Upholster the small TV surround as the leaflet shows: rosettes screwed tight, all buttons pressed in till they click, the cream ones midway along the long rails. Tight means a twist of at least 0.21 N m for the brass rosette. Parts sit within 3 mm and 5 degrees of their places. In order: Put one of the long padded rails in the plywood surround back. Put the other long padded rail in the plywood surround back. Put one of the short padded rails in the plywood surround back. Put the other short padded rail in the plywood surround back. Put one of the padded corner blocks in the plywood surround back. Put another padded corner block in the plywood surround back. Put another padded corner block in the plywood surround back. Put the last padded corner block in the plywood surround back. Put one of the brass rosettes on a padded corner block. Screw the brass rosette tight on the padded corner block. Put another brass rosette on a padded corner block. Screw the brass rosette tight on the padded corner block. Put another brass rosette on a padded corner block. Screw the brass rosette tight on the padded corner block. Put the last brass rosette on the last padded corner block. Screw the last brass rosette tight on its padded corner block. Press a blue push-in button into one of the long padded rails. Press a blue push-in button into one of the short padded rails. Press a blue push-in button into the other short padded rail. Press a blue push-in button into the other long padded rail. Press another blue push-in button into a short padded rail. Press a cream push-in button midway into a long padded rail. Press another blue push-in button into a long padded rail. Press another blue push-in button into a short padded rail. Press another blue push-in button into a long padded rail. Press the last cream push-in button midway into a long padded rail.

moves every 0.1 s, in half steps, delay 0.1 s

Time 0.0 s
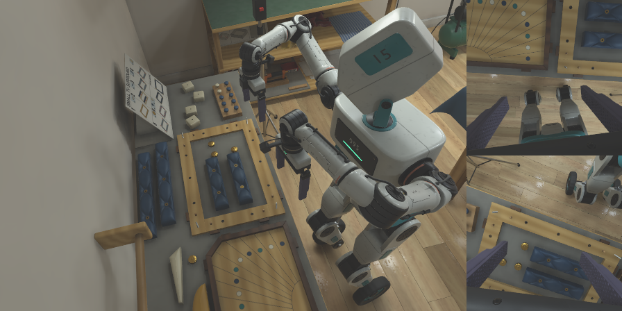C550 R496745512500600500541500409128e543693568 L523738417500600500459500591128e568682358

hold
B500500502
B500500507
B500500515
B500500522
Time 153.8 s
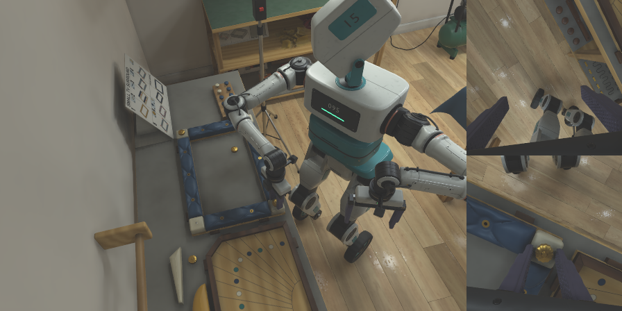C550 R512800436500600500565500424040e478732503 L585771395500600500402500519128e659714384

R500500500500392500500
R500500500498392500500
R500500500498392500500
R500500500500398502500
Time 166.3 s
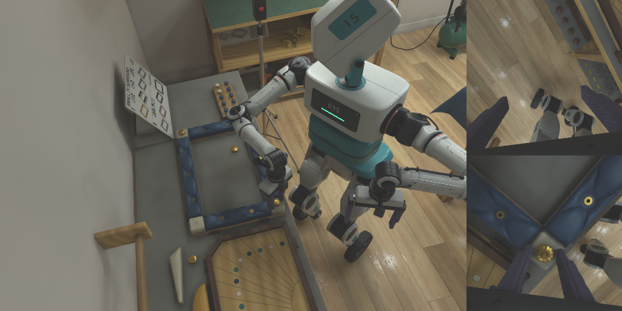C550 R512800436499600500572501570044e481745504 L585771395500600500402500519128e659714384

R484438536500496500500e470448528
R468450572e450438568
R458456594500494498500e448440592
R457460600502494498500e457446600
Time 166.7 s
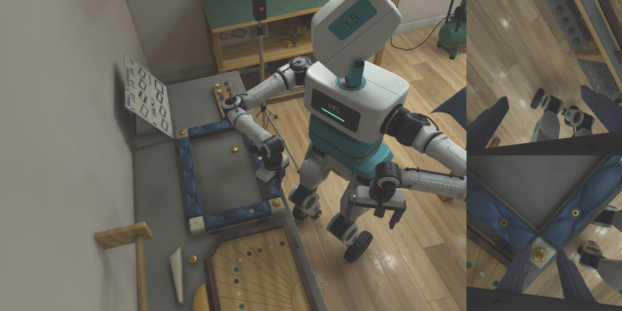C550 R507787447499600499570501571044e472732516 L585771395500600500402500519128e659714384

R457462602502494500500e467464606
R457466604502494500500e477466610
R455470604502494500500e485466614
R455474604502494500500e497476620
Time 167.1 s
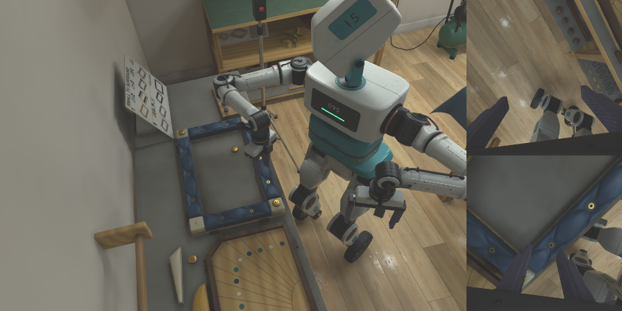C550 R497779469499600499567501574044e467724540 L585771395500600500402500519128e659714384

R457478606502494498500
R455478606504492498500
R455480604504492500500
R457484598502494500500
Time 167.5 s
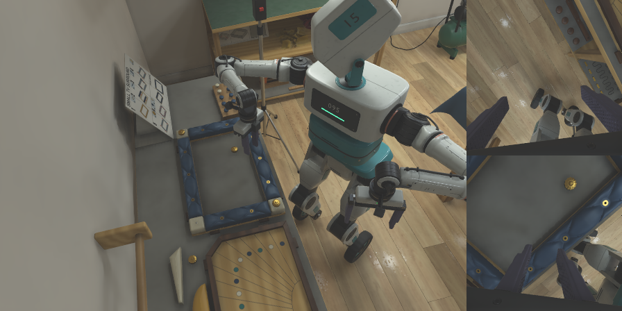C550 R488773492500600499563501578044e470723567 L585771395500600500402500519128e659714385

R466490582502496500500
R474492560
R486496530502498500500
hold
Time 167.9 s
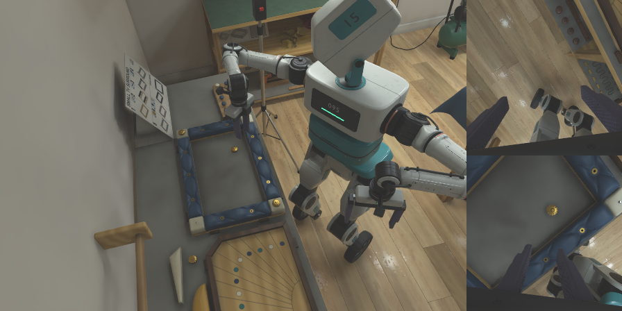C550 R481771508500600499561501579044e476723581 L585771395500600500402500519128e659714384

hold
R500500500
R500500502 B500500496
B500500489
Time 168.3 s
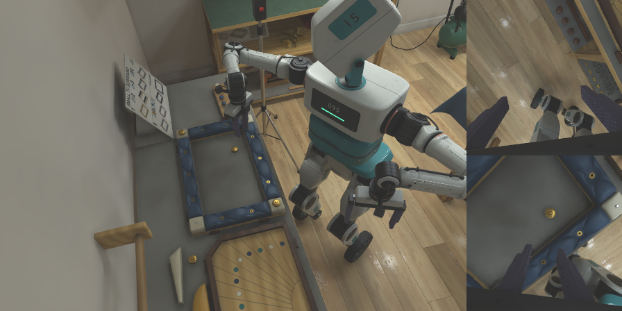C550 R481771508500600500560500580044e477723581 L585771395500600500402500519128e658714384

B500500481
B500500473
L498500500 B500500466
B500500459
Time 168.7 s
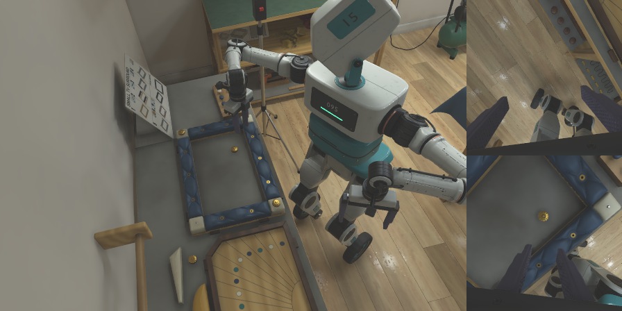C550 R481771516500600500566500576044e483723590 L578771396500600500403500526128e648714379

R500500502 B500500453
B500500446
B500500440
B500500436
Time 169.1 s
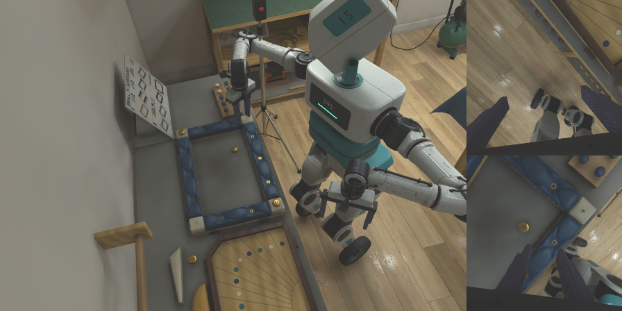C550 R484771533500600500576500565044e498723608 L560771399500600500409500540128e627714372

B500500431
B500500427
L498500501 B500500424
R501500502 B500500422
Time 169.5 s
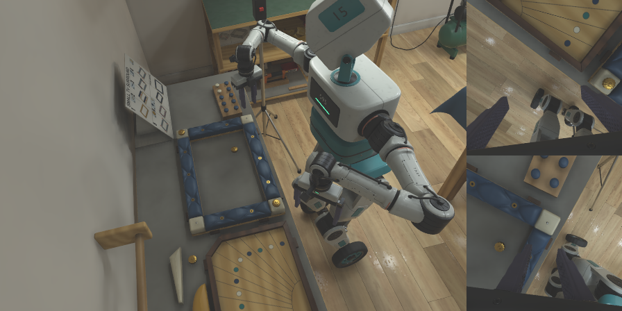C550 R492771556500600500588500547044e523723626 L538771409500600500419500559128e596714368

B500500420
B500500418
B500500418
B500500419
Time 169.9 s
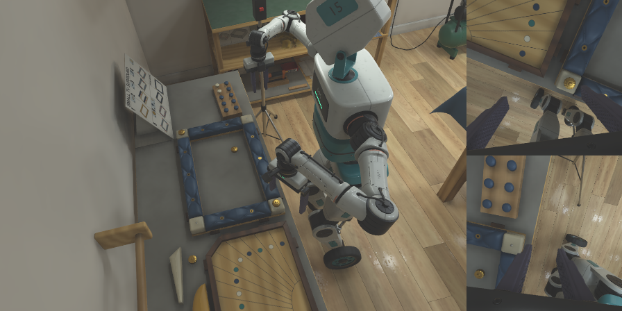C550 R506771577500600500596500526044e547723638 L518771424500600500434500575128e570714370

B500500420
B500500422
B500500424
B500500428
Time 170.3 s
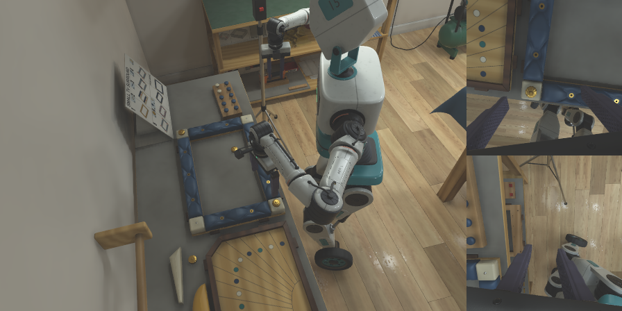C550 R526771597500600500600500502044e580723645 L500771445500600500455500589128e537714381

B500500432
B500500437
B500500442
R498500499 B500500448
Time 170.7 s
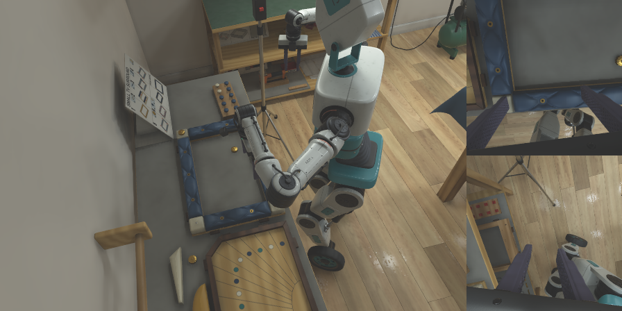C550 R548771610500600500598500478044e616723644 L488771468500600500477500597128e507714399

L501500498 B500500454
B500500461
B500500468
B500500475
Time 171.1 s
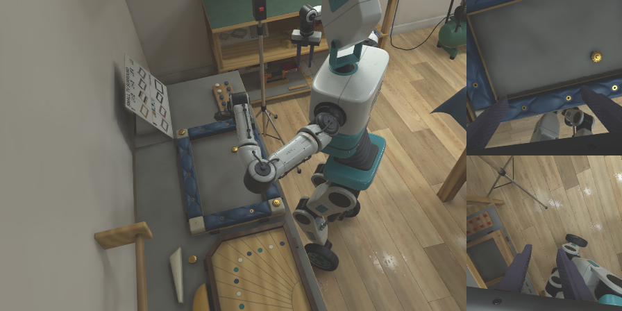C550 R562771615500600500594500466044e632723640 L484771483500600500490500599128e494714410

B500500483
R498500499 L501500498 B500500491
hold
hold
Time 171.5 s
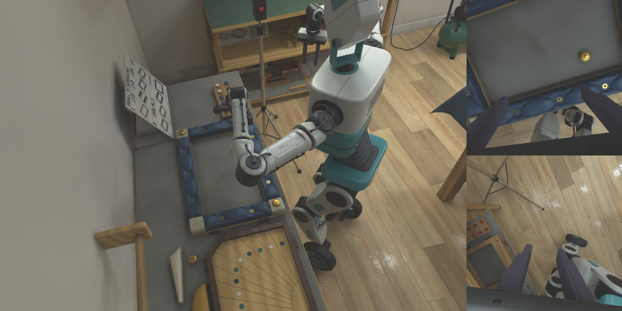C550 R567771617500600500592500461044e637723639 L483771488500600500494500600128e491714414

hold
hold
E505500
E523500
E552500
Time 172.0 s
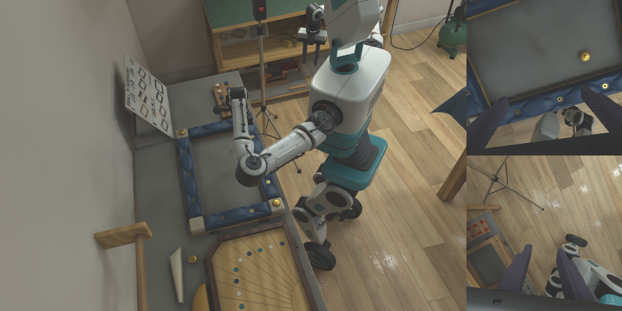C550 R567771617500600500592500461044e636723639 L483771487500600500494500600128e492714414

E584500
E613500
E635500
E649500
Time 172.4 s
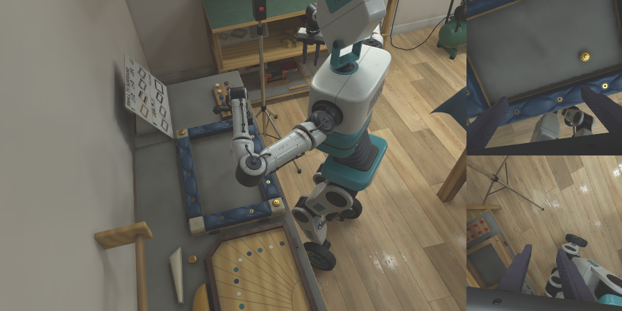C550 R567771617500600500592500461044e636723639 L483771487500600500494500600128e492714414

E653500
E646500
E630500
E605500
